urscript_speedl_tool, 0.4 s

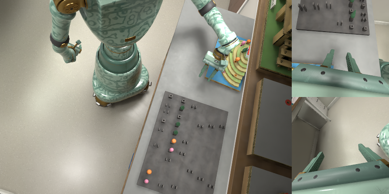R -356 1415 908, -11 53 84, 87 47 -18, 110. L 419 1023 501, -28 83 -48, -88 -3 47, 38. Base. Camera 1945, 11 93 35, 99 -11 0

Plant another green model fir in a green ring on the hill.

speedl(in_tool([0.000, 0.000, 0.000, 0.00, 0.00, 0.00]), a=5) # right
rq_move(0) # right
speedl(in_tool([0.232, 0.033, 0.138, -0.12, -0.12, 0.27]), a=5) # left
rq_move(166) # left
set_base([0.000, 0.000, 0.000])
